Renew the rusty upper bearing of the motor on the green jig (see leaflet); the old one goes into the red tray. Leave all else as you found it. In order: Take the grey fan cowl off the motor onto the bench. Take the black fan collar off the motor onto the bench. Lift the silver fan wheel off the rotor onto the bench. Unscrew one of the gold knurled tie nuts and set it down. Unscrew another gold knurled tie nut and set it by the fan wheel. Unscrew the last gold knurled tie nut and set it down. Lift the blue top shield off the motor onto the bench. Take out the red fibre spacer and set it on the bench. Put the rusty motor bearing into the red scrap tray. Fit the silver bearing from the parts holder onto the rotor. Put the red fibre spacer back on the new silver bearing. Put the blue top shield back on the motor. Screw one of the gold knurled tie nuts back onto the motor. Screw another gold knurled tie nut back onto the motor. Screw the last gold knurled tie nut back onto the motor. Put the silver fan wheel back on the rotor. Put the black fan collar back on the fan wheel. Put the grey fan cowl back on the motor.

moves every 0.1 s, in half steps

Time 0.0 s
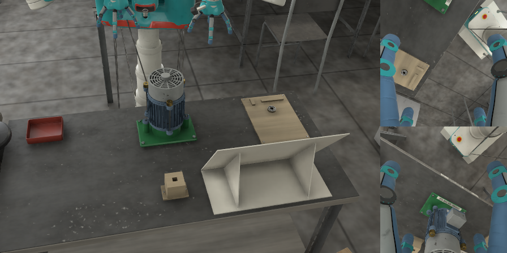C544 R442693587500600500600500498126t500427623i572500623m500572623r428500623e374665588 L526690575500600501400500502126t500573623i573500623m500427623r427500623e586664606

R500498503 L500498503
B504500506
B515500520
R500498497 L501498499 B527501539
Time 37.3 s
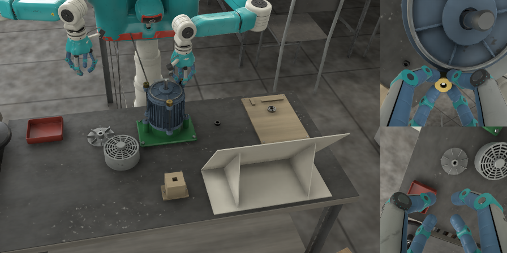C544 R417706535500600499489499401031t500478623i522500623m500522623r478500623e351664563 L502728550499600500407499464016t500515623i515500622m500485622r486500623e567677583

L500496500500388500500
L501496499501388499500
L503496500501388499500
L501496501500386500500
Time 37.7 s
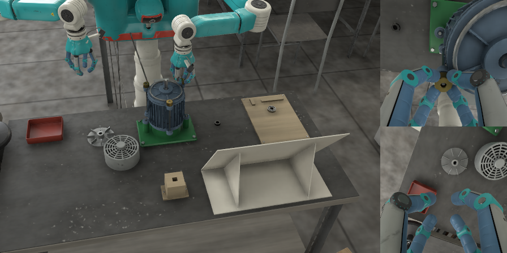C544 R417706535500600499489499401031t500478623i522500623m500522623r478500623e351664563 L502728550500600500464500407016t500515623i515500622m500485622r486500623e567677583

L501496501500386500500
L501496501500388500500
L501496501500388500500
L501496501500388500500
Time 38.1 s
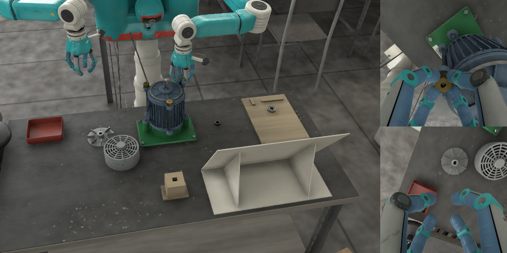C544 R417706535500600500489499401031t500478623i522500623m500522623r478500623e351664563 L502728550499600500535500406016t500515623i515500622m500485622r486500623e567678583

L501496501501388499500
L501496501503388500500
L501496501500412500500t500491496i487500494m500513494r513500493
L501494501500458500500t500501500i499500500m500501500r500500501
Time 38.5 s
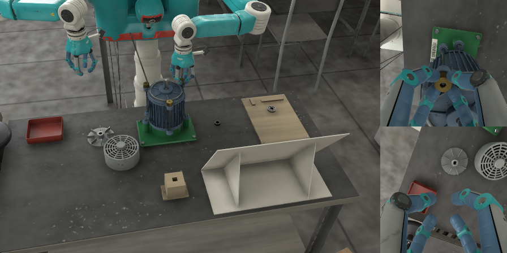C544 R417706535500600499489499401031t500478623i522500623m500522623r478500623e351664563 L502727550500600500592500460017t500515623i516500623m500485623r485500623e567680583

L501494501500516500500t500502500i501500500m500499500r499500500
L501494501500570500500t500503500i502500500m500498500r498500500
L501494501500600500500t500503500i503500499m500497499r497500499
L500494503500610500500t500504500i504500499m500497499r496500499
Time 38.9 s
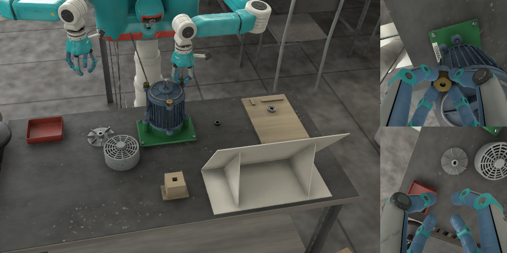C544 R417706535500600500489499401031t500478623i522500623m500522623r478500623e351664563 L503727550500600501559501419024t500518623i518500623m500481623r482500623e567679583

L500494503497612500500i503500500
L499496501497612500500r497500500
L499498501500612500500t500501500m500498500
L499498501500612500500t500501500i501500500r498500500
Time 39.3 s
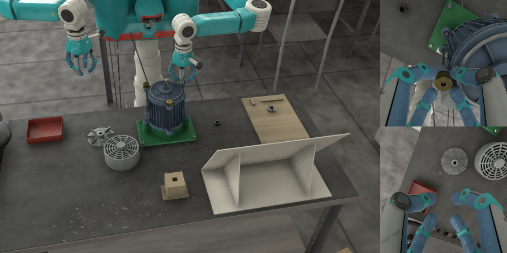C544 R417706535500600499489499401031t500478623i522500623m500522623r478500623e351664563 L503727550500600500480500402028t500521623i521500623m500479623r479500623e567677583

L500498503500612500500i501500500
L500498503500612500500r499500500
L500498503500612500500
L499496501499612501500
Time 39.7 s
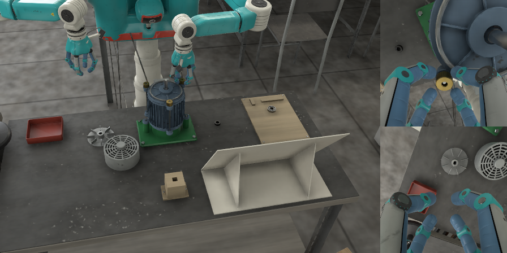C544 R417706535500600500489499401031t500478623i522500623m500522623r478500623e351664563 L503727550500600501414500449030t500521623i522500623m500478623r478500623e567676583

L499496501499612501500
L500498503497610500500
L500498503499610499500
L500498500500612500500
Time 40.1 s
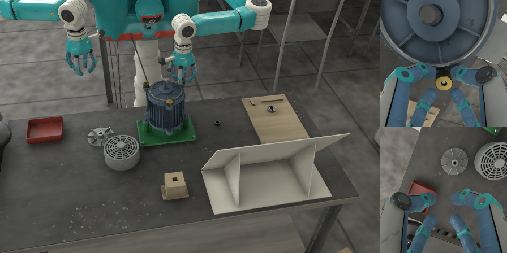C544 R417706535500600499489499401031t500478623i522500623m500522623r478500623e351664563 L502727550500600500404500528030t500521623i522500623m500478623r478500623e567675583

L500498500500612500500
L500498503500612500500
L500496503500612500500
L500496503500612500500
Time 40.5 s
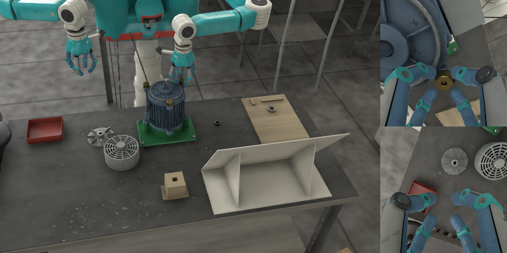C544 R417706535500600499489499401031t500478623i522500623m500522623r478500623e351664563 L502727550500600500457499590030t500521623i522500623m500478623r478500623e567675583

L499498501499612501500
L499500501499612501500
L501500501499586499500t500496500i496500500m500504500r504500500
L501500501499544499500
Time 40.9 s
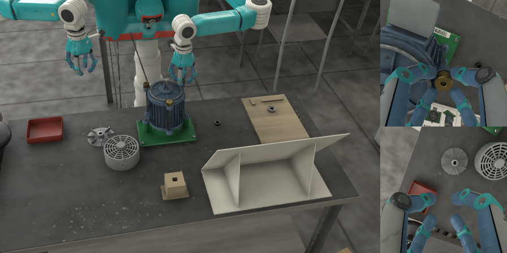C544 R417706535500600500489499401031t500478623i522500623m500522623r478500623e351664563 L503727550500600500524500597027t500520623i520500623m500480623r480500623e567674583

L499500501t500496500i496500500r504500500
L499500501t500496500i496500500m500504500r505500500
Lt500496500i496500500m500504500r505500500
L500498503500500500500t500501500i496500500r505500500
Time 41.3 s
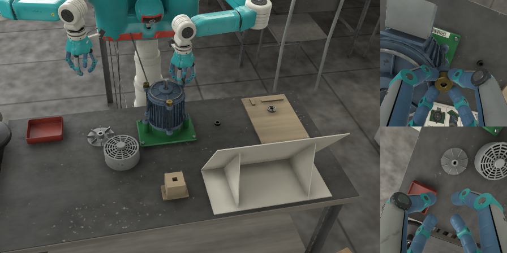C544 R417706535500600499489499401031t500478623i522500623m500522623r478500623e351664563 L502727550500600500526500596020t500517623i517500623m500484623r484500623e567674583

Li501500500m500504500r501500500
L500498500500476500500t500495498i494500497m500506498r506500497
L499498501500430500500t500487494i484500491m500515492r516500491
L500498503500398500500t500481490i475500485m500523485r524500484
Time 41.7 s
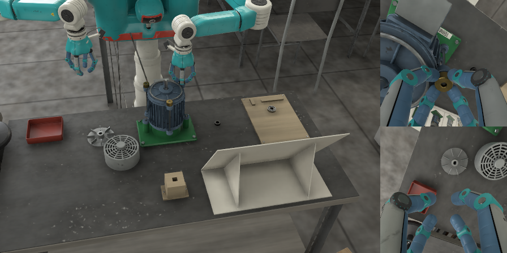C544 R417706535500600499489499401031t500478623i522500623m500522623r478500623e351664563 L502728550500600500493500600017t500516623i516500622m500485623r485500623e567675583

L500498503500390500500t500482490i475500485m500524484r525500484
L499496501500388500500m500523485
L499496501500388500500
L499496501500388500500
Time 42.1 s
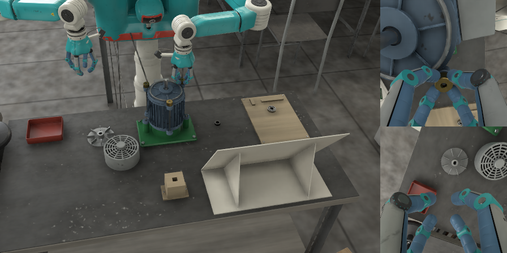C544 R417706535500600499489499401031t500478623i522500623m500522623r478500623e351664563 L503728550500600500422500562016t500515623i515500622m500486622r486500622e567675583

L500496500500388500500
L500496500500388500500
L500496500499388501500
L500496500500386500500
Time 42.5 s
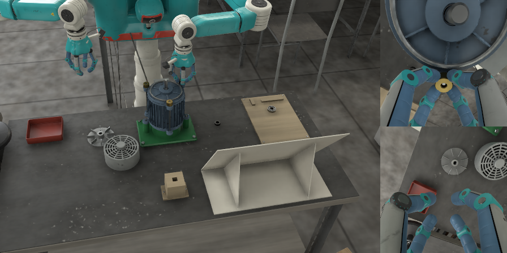C544 R417706535500600499489499401031t500478623i522500623m500522623r478500623e351664563 L502728550499600500401500484016t500515623i515500622m500486622r486500622e567676583

L500496500500386500500
L500496500500388500500
L500496500500388500500
L500496500500388500500
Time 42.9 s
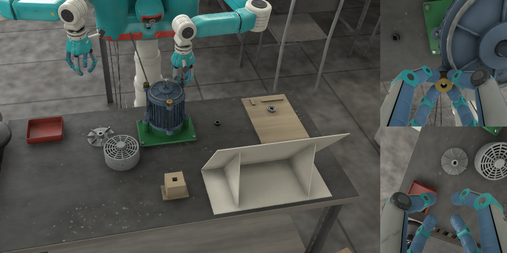C544 R417706535500600499489499401031t500478623i522500623m500522623r478500623e351664563 L502728550499600500445500416016t500515623i515500622m500486622r486500622e567677583

L500496500500388500500
L501496499500388500500
L501496499500388500500
L501496499501386499500
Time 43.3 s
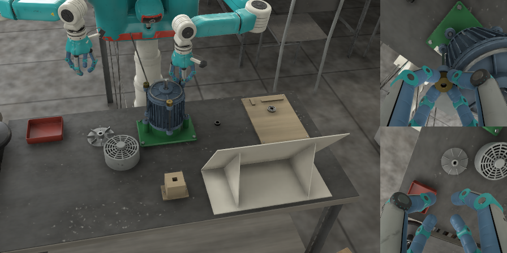C544 R417706535500600499489499401031t500478623i522500623m500522623r478500623e351664563 L502727550499600500525500403016t500515623i515500622m500486622r486500622e567678583

L501496499501386499500
L501496499500412500500t500491496i487500494m500512494r513500494
L503494500t500501500i499500500m500501500r501500500
L503494500500516500500t500502500i501500500m500499500r499500500
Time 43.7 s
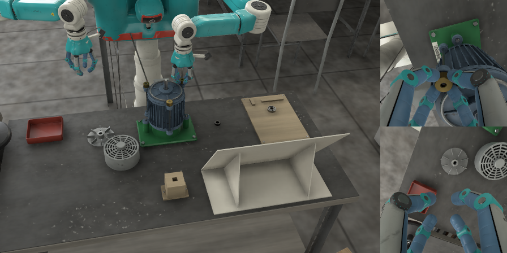C544 R417706535500600499489499401031t500478623i522500623m500522623r478500623e351664563 L502727550499600500567501425019t500516623i516500623m500484623r484500623e567679583

L500494500500568500500t500503500i502500500m500498500r498500500
L500494500499600499500t500503499i503500499m500497499r497500499
L501494501499612499500t500503500i503500499r497500499
L500494503500612500500m500498499
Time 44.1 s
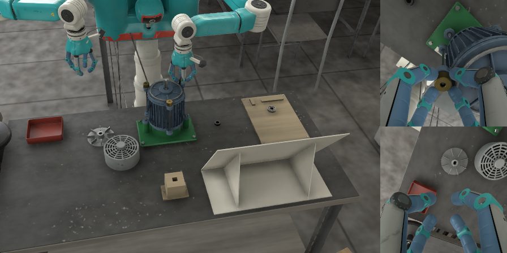C544 R417706535500600499489499401031t500478623i522500623m500522623r478500623e351664563 L502727550500600500501500400025t500520622i519500622m500481622r482500622e567677583

L500496503500612500500r498500500
L500498503499612501500t500501500m500498500r498500500
L500498503499612501500i501500501m500498501r498500501
L500498503500612500500t500502501i501500501r498500501
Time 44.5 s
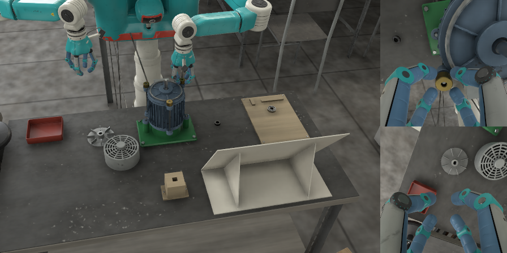C544 R417706535500600499489499401031t500478623i522500623m500522623r478500623e351664563 L502727550499600500427500432028t500521623i521500623m500479623r480500623e567676583

L499496501499612499500i501500501
L499496501499612499500t500501500i501500500m500499500
L501498501500612500500
L501498501500610500500
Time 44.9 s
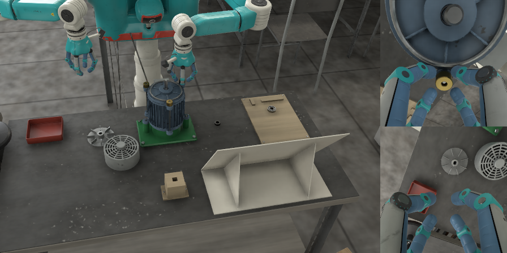C544 R417706535500600499489499401031t500478623i522500623m500522623r478500623e351664563 L503727550500600500400500508030t500522623i522500623m500478623r479500623e567675583

L499498501499610501500
L499498501500612500500
L500498503500612500500
L500496503500612500500
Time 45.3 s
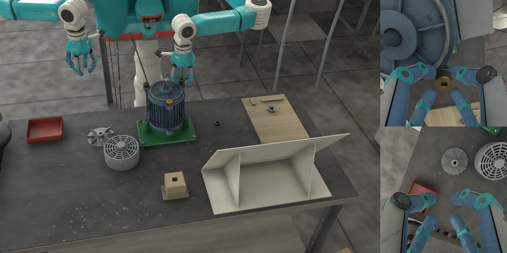C544 R417706535500600500489499401031t500478623i522500623m500522623r478500623e351664563 L502727550500600500439500579030t500522623i522500623m500478623r479500623e567675583

L501496501500612500500
L500498500500612500500
L499500501499612501500
L500500503499588501500t500496500i496500500m500504500r505500500
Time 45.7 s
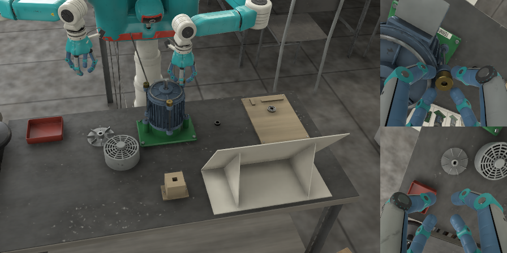C544 R417706535500600500489499401031t500478623i522500623m500522623r478500623e351664563 L502727550499600500515500599030t500522623i522500623m500478623r479500623e567674583

L500502503499544499500
Lt500496500i496500500m500504500r505500500
L499498501500502500500t500496500i495500500m500505500r506500500
Lt500496500i495500500m500504500r506500500
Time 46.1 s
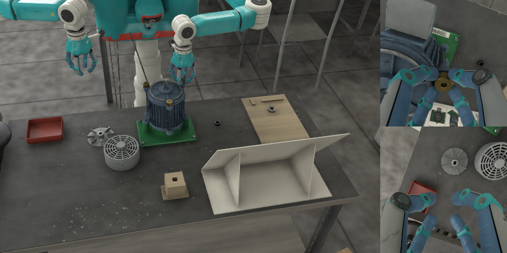C544 R417706535500600500489499401031t500478623i522500623m500522623r478500623e351664563 L502727550500600500527500596021t500517623i517500623m500483623r484500624e567674583

Lt500499500i495500500m500505500r501500499
Li499500500m500501500r503500499
L499498501500474500500t500492496i489500494m500510494r513500493
L501498501500430500500t500486493i480500489m500519489r522500488
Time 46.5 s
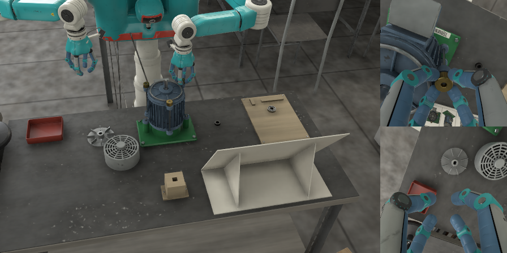C544 R417706535500600500489499401031t500478623i522500623m500522623r478500623e351664563 L502727550500600500513500599018t500516623i516500623m500485623r485500623e567674583

L500498503500400500500i481500489m500518490
L499498501500390500500m500516491r520500489
L499496501500388500500
L499496501500388500500t500486493i480500489m500517490r521500488
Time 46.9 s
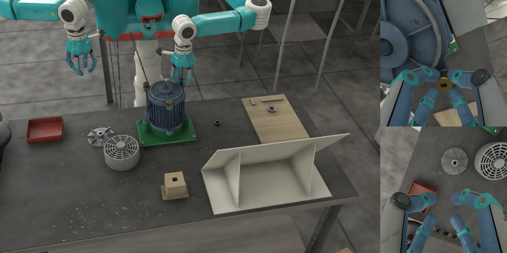C544 R417706535500600499489499401031t500478623i522500623m500522623r478500623e351664563 L503727550500600500437500577017t500516623i516500623m500486622r486500623e567675583

L499496501500388500500t500485492i479500487m500519489r522500487
L499496501500388500500t500484491i478500486m500520488r524500485
L500496500500388500500t500483490i475500484m500522486r526500483
L500496500500386500500e501510501
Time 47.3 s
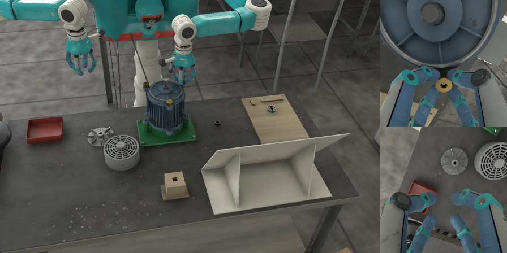C544 R417706535500600499489499401031t500478623i522500623m500522623r478500623e351664563 L503727550500600501400500505016t500515623i515500623m500486622r486500623e567676583

L499496499500386500500
L499496499500388500500
L500496500500388500500
L500496500500388500500
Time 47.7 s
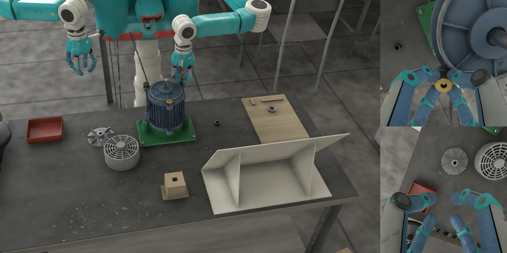C544 R417706535500600499489499401031t500478623i522500623m500522623r478500623e351664563 L502727550499600501429500429016t500515623i515500623m500486622r486500623e567678583

L501496499500388500500
L501496499499388499500
L501496499499386499500
L501496499500386500500
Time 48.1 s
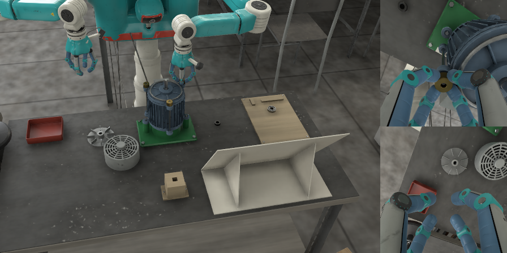C544 R417706535500600499489499401031t500478623i522500623m500522623r478500623e351664563 L502727550500600500505500400016t500515623i515500623m500486622r486500623e567678583

L501496499500388500500
L501496499501388499500
L501496499500412500500t500491495i487501493m500512494r514501493
L503494500500458500500t500501500i499500500m500501500r500500501
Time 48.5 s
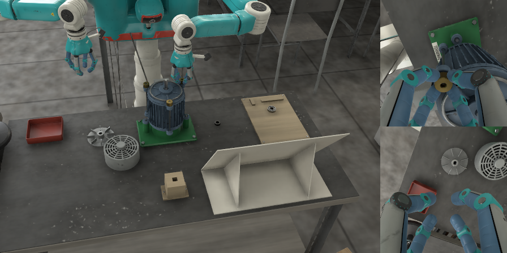C544 R417706535500600499489499401031t500478623i522500623m500522623r478500623e351664563 L502727550500600500568500426017t500516623i516500623m500485622r486500623e567680583

L503494500500516500500t500502500i501500500m500499500r498500500
L503494500500568500500t500503500i502500500m500498500r497500500
L501494501500600500500t500503500i503500499m500497499r497500499
L501494501499612499500t500503500i503500499m500497499r497500499
